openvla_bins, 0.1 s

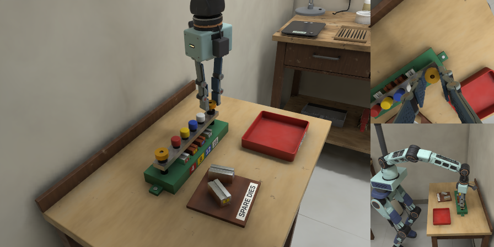R 63 -62 733, 7 82 56, 79 -39 47, 27. Base. Camera 465, -7 -83 -56

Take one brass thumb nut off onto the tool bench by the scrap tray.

128 128 128 128 128 127 0 128 128 128
